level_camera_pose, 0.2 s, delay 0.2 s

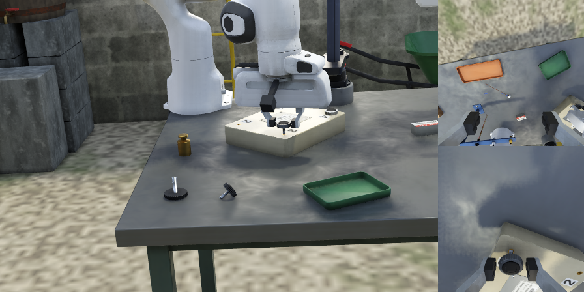R 102 433 1372, 1 100 0, -93 1 37, 38. L 395 204 1065, 0 100 0, -97 0 25, 80. Camera 504, -2 33 94, 100 8 0
R526608593501600500407501537038 L599551516500600500403500525080

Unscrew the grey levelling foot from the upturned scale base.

R526608593500600500458500591027
